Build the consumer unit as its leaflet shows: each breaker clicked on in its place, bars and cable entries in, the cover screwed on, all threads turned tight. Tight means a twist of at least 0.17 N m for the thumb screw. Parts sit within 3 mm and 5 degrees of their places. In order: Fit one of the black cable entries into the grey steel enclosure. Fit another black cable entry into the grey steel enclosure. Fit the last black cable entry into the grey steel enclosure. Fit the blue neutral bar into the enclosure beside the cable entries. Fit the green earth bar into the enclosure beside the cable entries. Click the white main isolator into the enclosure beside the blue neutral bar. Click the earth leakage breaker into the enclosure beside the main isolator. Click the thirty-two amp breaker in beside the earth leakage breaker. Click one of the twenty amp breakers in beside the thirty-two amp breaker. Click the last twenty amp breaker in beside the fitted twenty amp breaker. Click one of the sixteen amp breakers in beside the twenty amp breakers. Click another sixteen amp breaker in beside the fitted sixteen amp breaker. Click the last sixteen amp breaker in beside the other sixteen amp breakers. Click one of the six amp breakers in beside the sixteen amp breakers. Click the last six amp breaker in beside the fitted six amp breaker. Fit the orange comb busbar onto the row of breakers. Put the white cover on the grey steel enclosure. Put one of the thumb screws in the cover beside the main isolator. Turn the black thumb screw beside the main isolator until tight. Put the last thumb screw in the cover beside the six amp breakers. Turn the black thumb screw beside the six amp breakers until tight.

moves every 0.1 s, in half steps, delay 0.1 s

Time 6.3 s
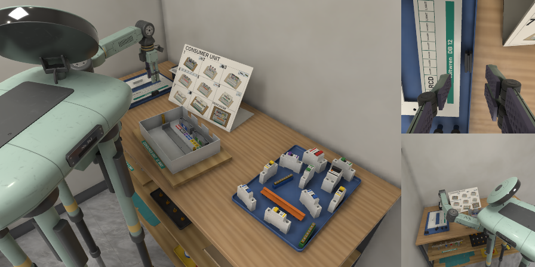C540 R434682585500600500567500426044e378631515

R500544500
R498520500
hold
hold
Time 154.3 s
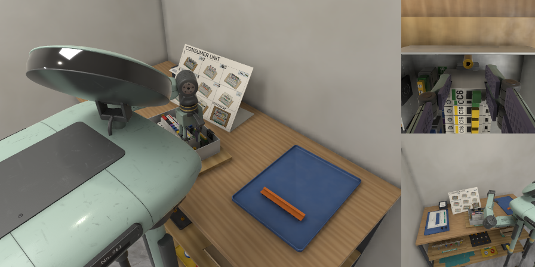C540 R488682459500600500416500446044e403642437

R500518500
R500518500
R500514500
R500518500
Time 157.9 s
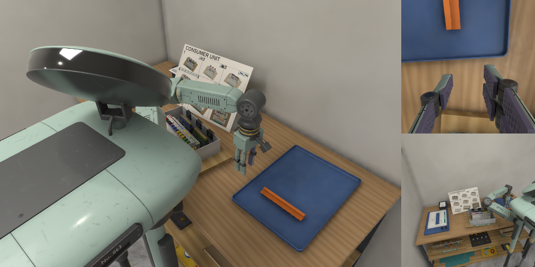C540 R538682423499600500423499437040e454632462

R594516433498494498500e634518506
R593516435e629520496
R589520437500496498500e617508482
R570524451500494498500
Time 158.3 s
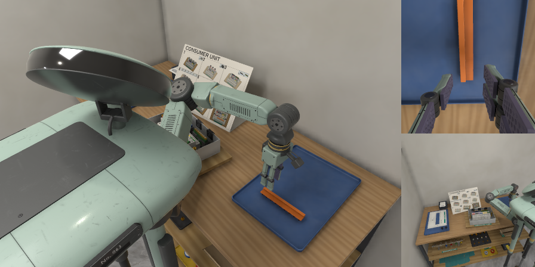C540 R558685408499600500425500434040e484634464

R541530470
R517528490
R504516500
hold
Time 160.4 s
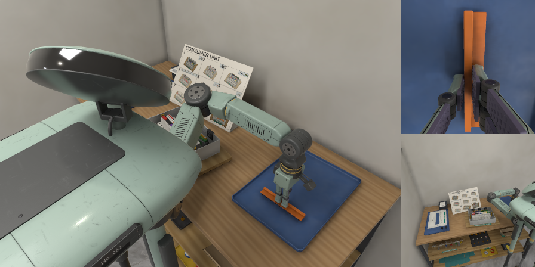C540 R566702403500600500427500432010e497640462

hold
hold
hold
R500500498
hold
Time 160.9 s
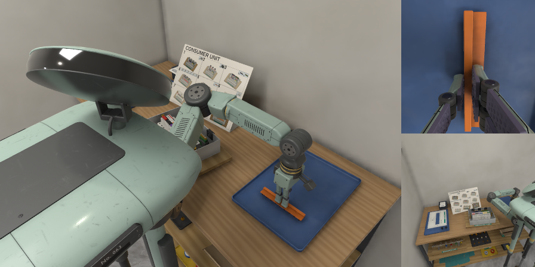C540 R566702403500600500427500432009e497640462

hold
hold
R500484500500500500495
R498462502
R489434509
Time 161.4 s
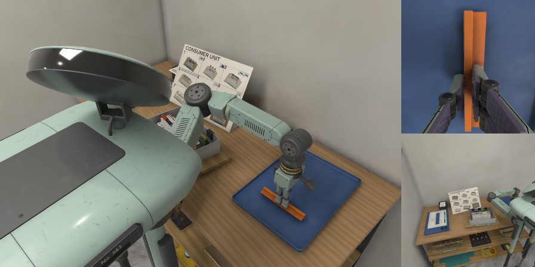C540 R566700402500600500427500432009e497639462

R474414517500494500500
R453420529500464502500e447486510
R435438543500434502500e424494516
R419460558500418502500e394484511
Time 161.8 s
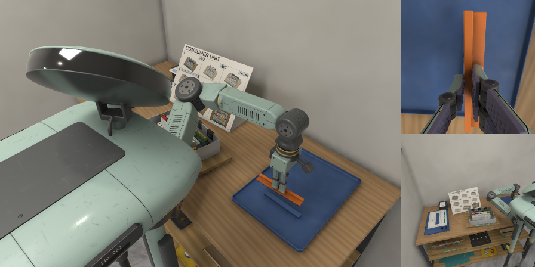C540 R560684406501600500435500424009e490634462

R407476565500414502500
R401484566500414502500
R401488566500414502500
R401488566500414502500
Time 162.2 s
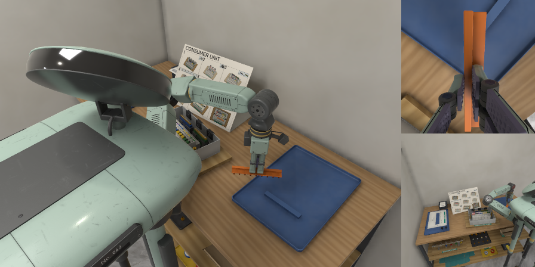C540 R541677420501600500492500400009e462631463

R398488568500414502500
R398488568500414502500
R398488568500414502500
R400488570500414502500e390510436
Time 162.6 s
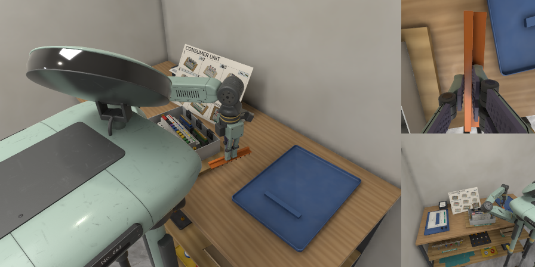C540 R519675434501600500553499415009e432629454

R400486570500414502500e402516435
R398486570500414502500e413508426
R401488566500416502500e427504426
R403488566502414502500e439508433
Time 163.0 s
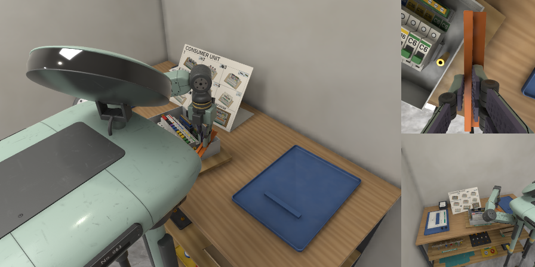C540 R497672449501600499593499464009e409632439

R400488570502414502500
R400492570500412502500e458500439
R409502561500418502500e467506452
R435536545502442502500
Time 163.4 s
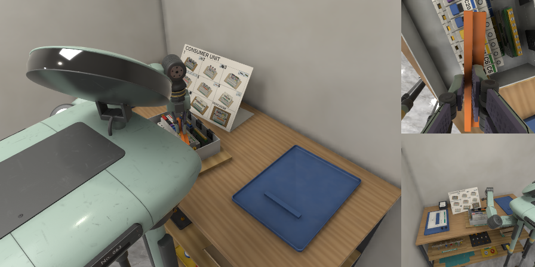C540 R476669464501600499596500528009e398633424

R461568528502470502500
R483568512502488500500
R496546504
R500522500500500500500
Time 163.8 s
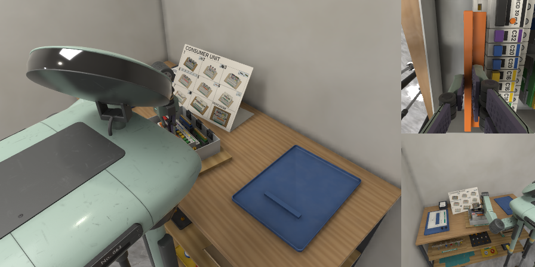C540 R466680470500600500584500554009e393638420

hold
hold
hold
R502502498
R502506498502500500500
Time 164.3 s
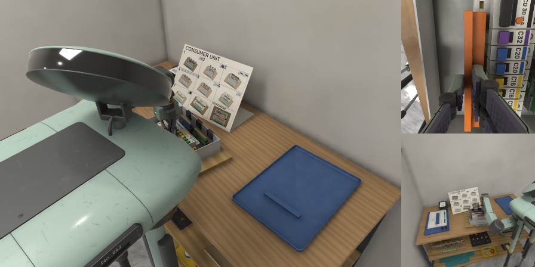C540 R466683470500600500584500554009e393639420

R500508500
R498510500
R500512500
R500512500
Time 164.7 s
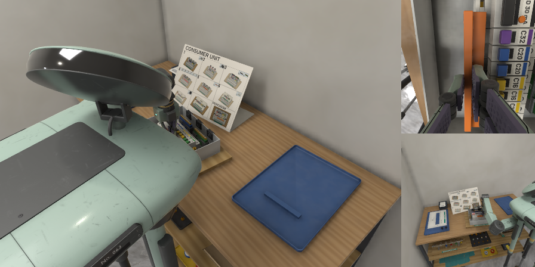C540 R466685470500600501584500554009e392639420

R500520500
R500528500
R500530500
R502526498
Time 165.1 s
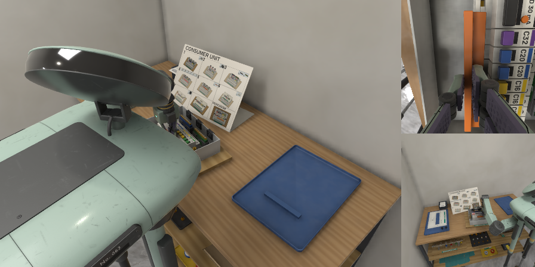C540 R466686470501600501584499554009e392640420

R502514498
R502502498
R500498498
hold
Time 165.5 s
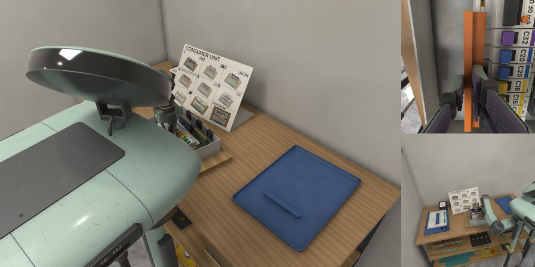C540 R466686470500600501584499554009e392640420

hold
R500500500500500500500
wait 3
R500500500500500500510
R500500500500500500509
hold
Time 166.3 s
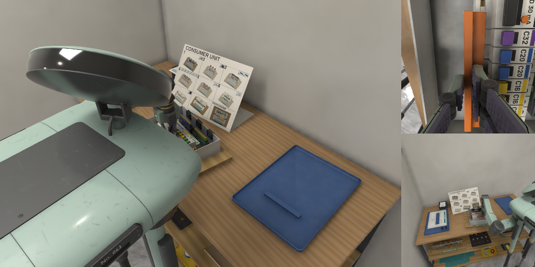C540 R466686470500600501584499554011e392640419

hold
R500492500
R500476498500500502500
R506460503500506502500
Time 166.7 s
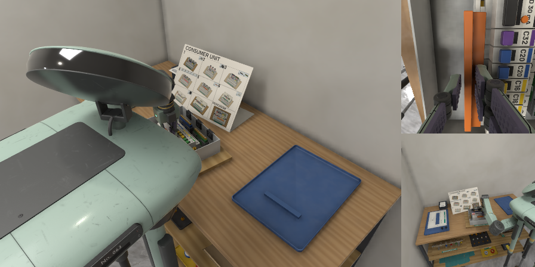C540 R466685470500600501584499554018e392640419

R517450512500522500500
R531454527500544500526
R550478543500570500500
R565498553500588500500
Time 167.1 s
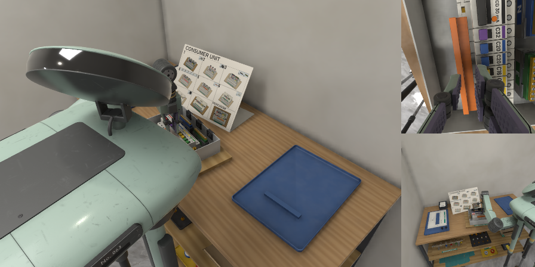C540 R469676473500600501592500539019e396637424

R570506558500598500500e558506577
R570506558500600500500e563500569
R568504557502598500500e565512569
R568506557502598500500e564500557
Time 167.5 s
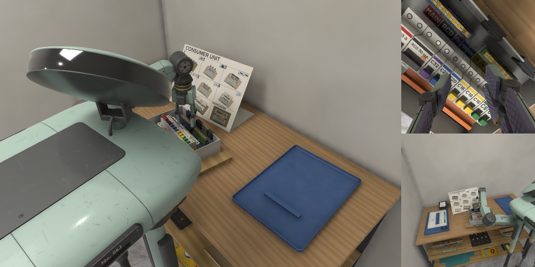C540 R484676485500600500595500470044e409639442

R568506559502598500500e569494552
R561504553502588500500
R548504541502568498500
R530504525500544498500
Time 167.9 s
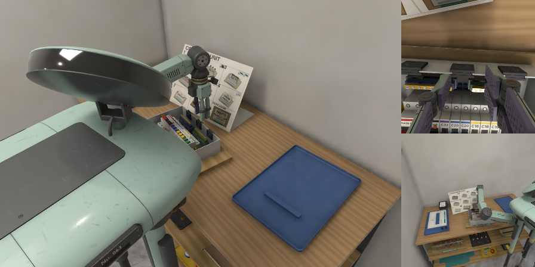C540 R499677497500600500552500414044e424640454

R513500511502520500500
R502500502502504500500
R500500500
hold
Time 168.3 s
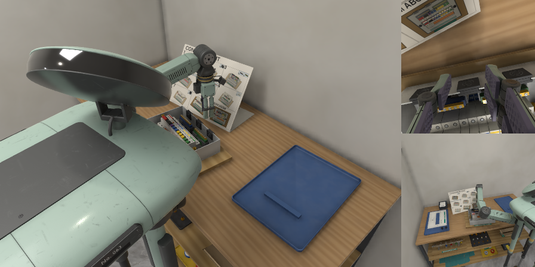C540 R503677501500600500534500406044e428641457

B500501500
B501504502
B502508505
B504513508
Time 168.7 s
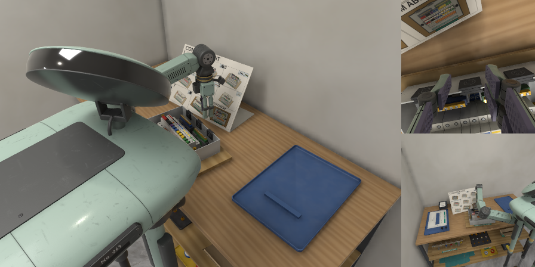C540 R501677502500600500534500406044e427641457

B505518510
B506522512
B507526515
B509530518
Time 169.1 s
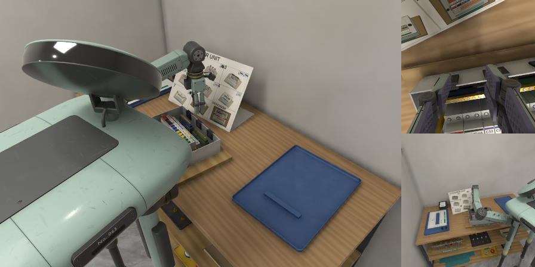C540 R491677511500600500537500407044e419641463

B509534519
B510537521
B510538522
B511540523
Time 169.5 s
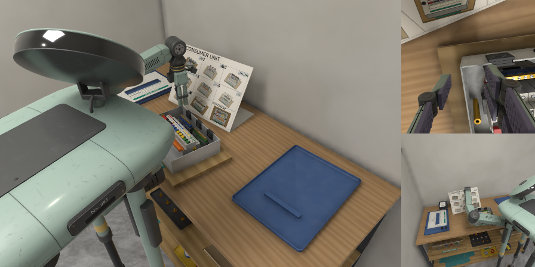C540 R471677527500600500543500410044e404641475

B511542524
B511543524
B512544525
B512544525
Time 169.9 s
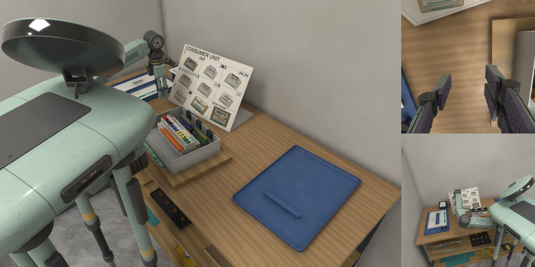C540 R447677545500600500549500413044e383641488

B511543524
B511541523
B510539523
B510537522
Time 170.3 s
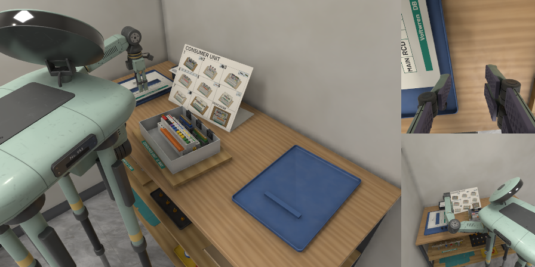C540 R420677561500600500556500417044e361641499

B509533519
B508531517
B507527515
B507523513
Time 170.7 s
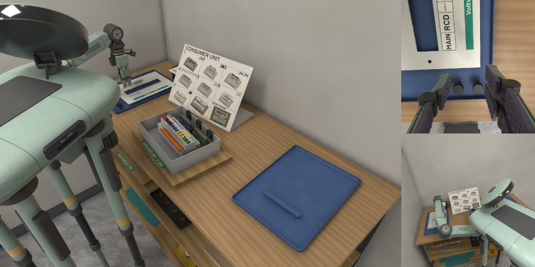C540 R399677573500600500560500420044e342641508

B506518511
B504514508
B502510506
B501505503
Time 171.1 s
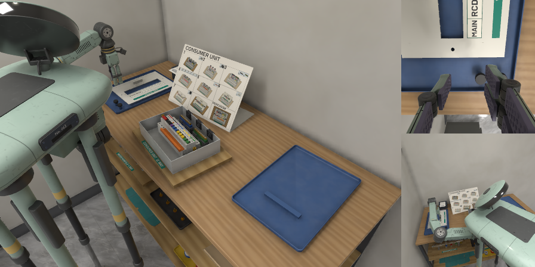C540 R387677578500600500563500422044e332641512

hold
hold
hold
hold
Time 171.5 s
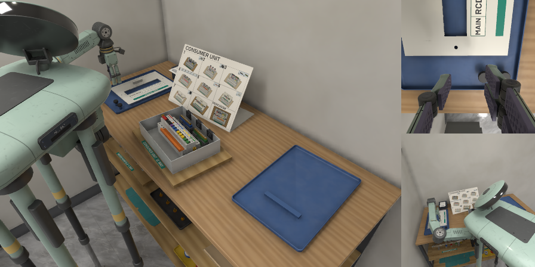C540 R386677579500600500563500422044e330641513

R502500502
R506504517
R514510536
R529520565
R538528593
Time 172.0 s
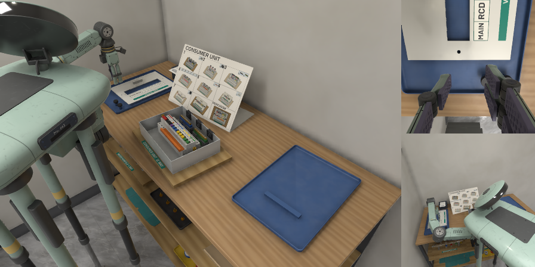C540 R388678583500600500563500422044e333642515

R545532609
R547534612502498500500
R549532612
R543530603
